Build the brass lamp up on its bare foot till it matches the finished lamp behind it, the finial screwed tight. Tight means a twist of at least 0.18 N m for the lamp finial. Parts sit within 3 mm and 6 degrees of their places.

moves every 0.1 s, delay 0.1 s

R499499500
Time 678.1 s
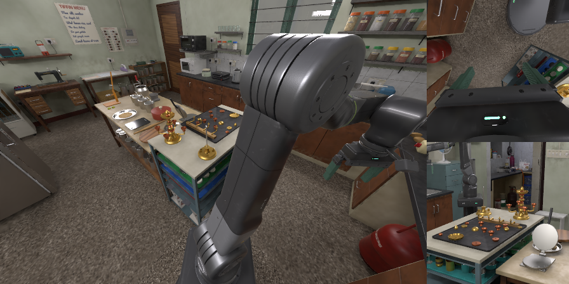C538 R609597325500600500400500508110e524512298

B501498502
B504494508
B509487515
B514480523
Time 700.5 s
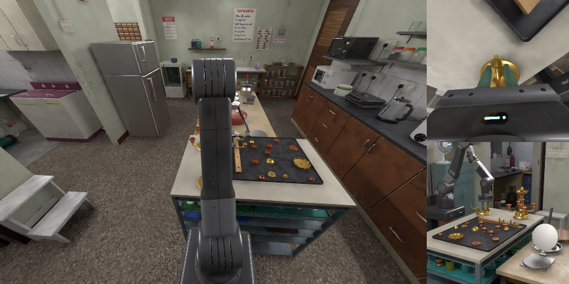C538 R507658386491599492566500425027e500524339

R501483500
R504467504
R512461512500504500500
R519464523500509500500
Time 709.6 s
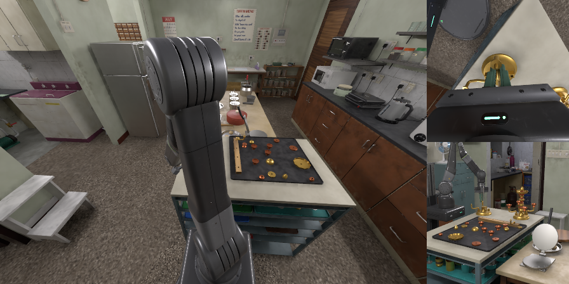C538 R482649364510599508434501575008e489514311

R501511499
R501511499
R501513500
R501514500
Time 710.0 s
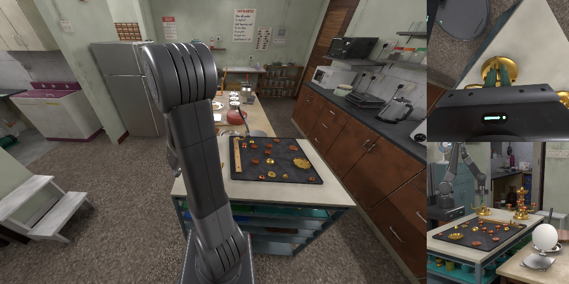C538 R483654364510599507434501575008e486516316

R501509500
hold
hold
R501500500500500500519
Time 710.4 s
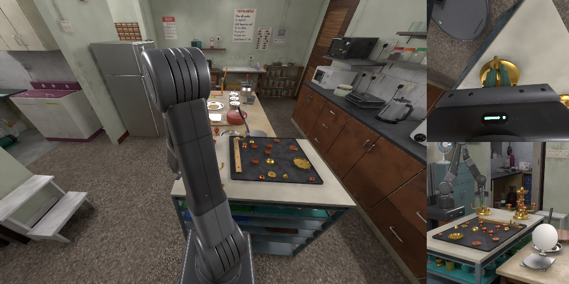C538 R483658364510599507434501575008e484517320

hold
hold
hold
hold
R500500499
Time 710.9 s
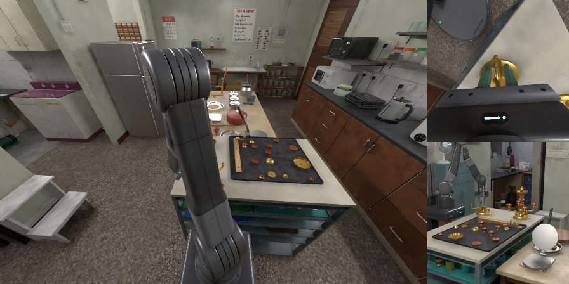C538 R483658364510599507434501575027e483517320

R499491499
R498475498
R496461500500497501500
R493454506500492501500
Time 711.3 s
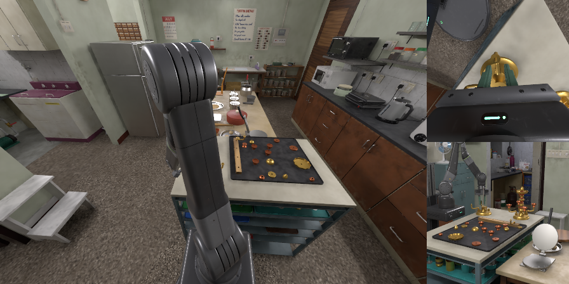C538 R482651364509599507434501575027e486515315

R491453514500487500500
R490455523500481500500
R494464530500477500500
R502475534500475500500
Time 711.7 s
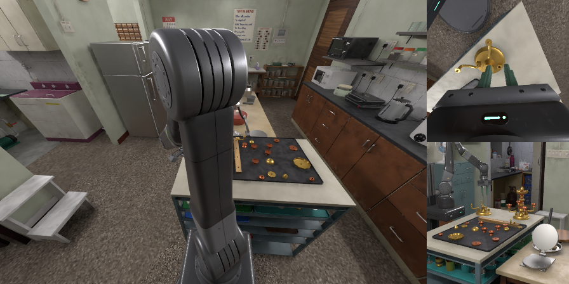C538 R478631372507599510418500557027e495511302

R510486535500475500500
R517494536500476500500
R522500536500476500500
R526505535501477500500
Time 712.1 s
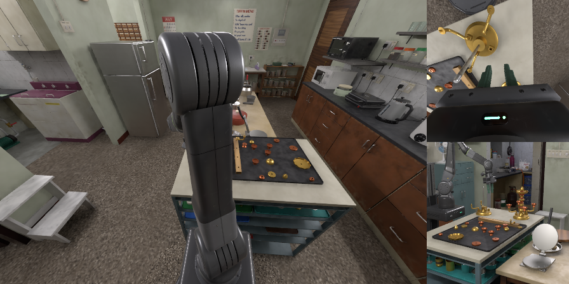C538 R483626387503599511403500524027e495512307

R528508535501477500500
R530509535500477499500
R531510536500477499500
R532511537501477500500
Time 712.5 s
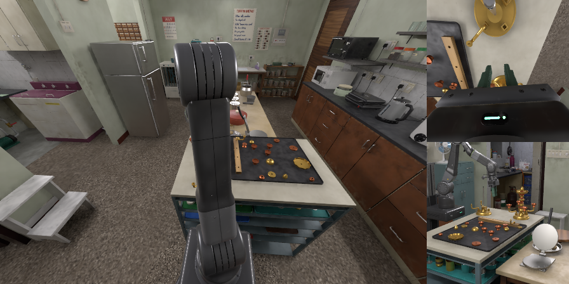C538 R495630403499599511401500489027e496515320

R532511537501476500500
R533511537501475500500
R533511537501475500500
R533511537501476500500
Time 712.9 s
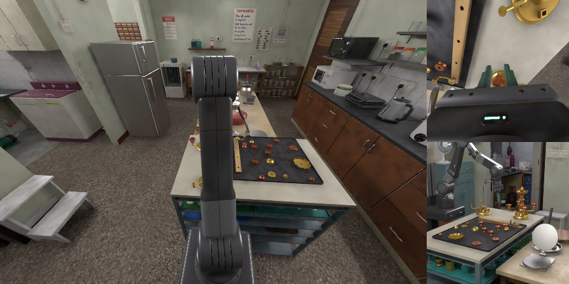C538 R510635419494599510411499454027e500522336

R533511537500476499500
R533511537501475499500
R532511537501475500500
R533510537501476500500
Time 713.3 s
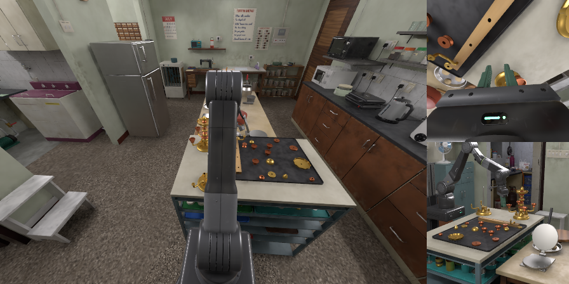C538 R524640436491599508434500425027e507532352

R533511537500476500500
R533511537500476500500
R532511537501476500500
R532511536501476500500
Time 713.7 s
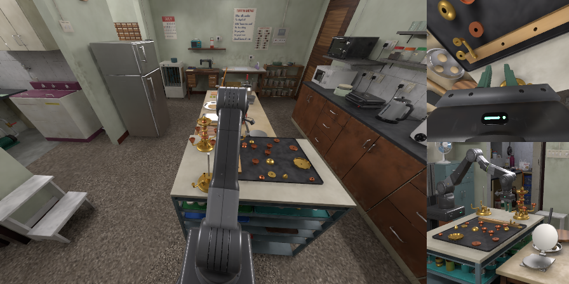C538 R539645452488599503465499406027e516548367

R527509531501479500500
R520507523501485500500
R512503513501491500500
R505501505
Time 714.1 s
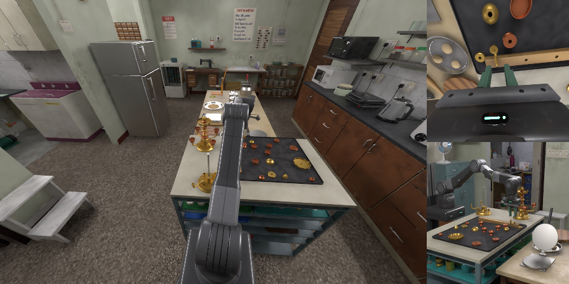C538 R549649464487599500492499400027e523567379

hold
hold
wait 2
R499498498
R498498498
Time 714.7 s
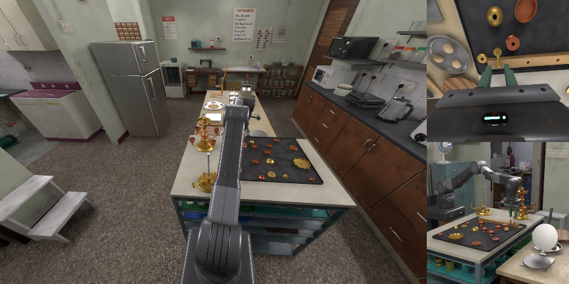C538 R550649465487599501494500400027e524569380

hold
hold
hold
R499511498
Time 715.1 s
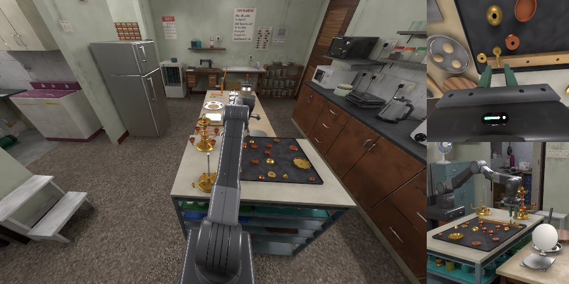C538 R550649465487599501494500400027e523569380

R499523498500501499500
R499526499
R500521499
R500517499
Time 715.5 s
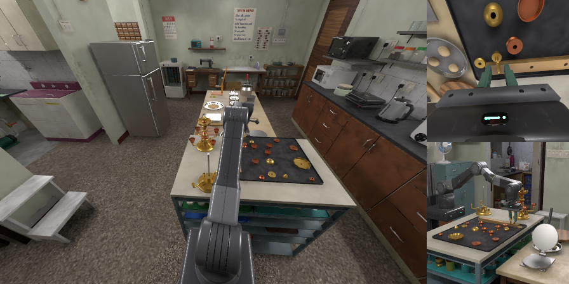C538 R549658465488599501493500400027e523571381

R500513499
R499506499
hold
hold
